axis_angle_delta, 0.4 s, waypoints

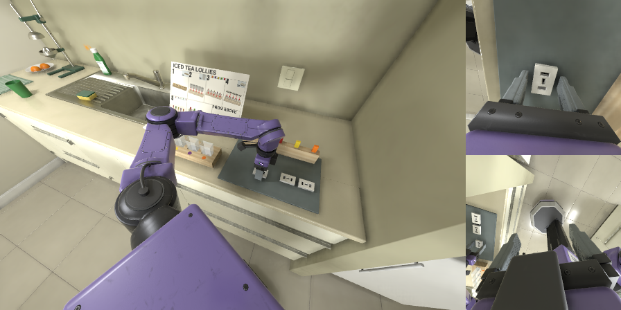R 328 -233 319, 0 0 -100, -57 -82 0, 94. L 438 240 29, 0 0 -100, 91 41 0, 56. Head 46 50. Camera 104 56 564, 44 47 -77, 72 -69 0

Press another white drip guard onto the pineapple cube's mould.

right position: 0.0 0.0 0.0
left position: 0.0 0.0 -0.6; rotation: -0.28 -0.84 0.47 0.1; gripper: 2.9
